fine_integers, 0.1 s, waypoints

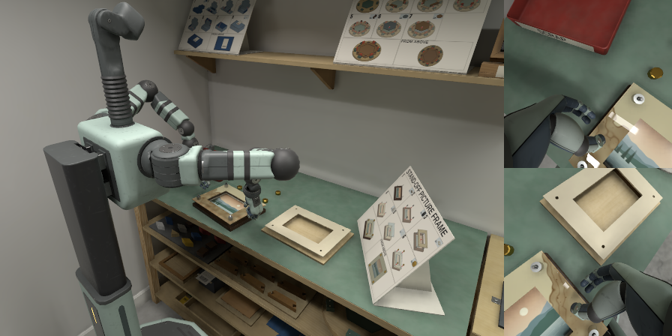R 418 -166 928, 13 70 -70, 3 -71 -71, 27, tips 12 19 105, 20 59 105, 6 58 106, -8 34 55. L 438 114 930, 2 -70 -71, -12 -71 70, 28, tips 13 -19 104, 20 -59 105, 6 -60 105, -9 -34 55. Base. Camera -343 -886 1617, 66 61 -43, 68 -74 -1
41798,-16632,92759,-23520,332,-1665,2734,1234,1868,10489,1989,5890,10533,563,5835,10559,-798,3356,5531,43783,11386,92959,23602,-1321,885,2791,1282,-1890,10412,2002,-5879,10525,575,-6002,10468,-858,-3379,5511,0,0,0

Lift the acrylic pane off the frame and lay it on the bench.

41826,-16063,92720,-23522,333,-1657,2430,1283,2265,10432,1988,5710,10530,564,5666,10554,-796,3355,5542,43751,10843,92910,23619,-1309,868,2157,1277,-2140,10412,2001,-5574,10524,575,-5614,10468,-858,-3383,5484,-24,52,6
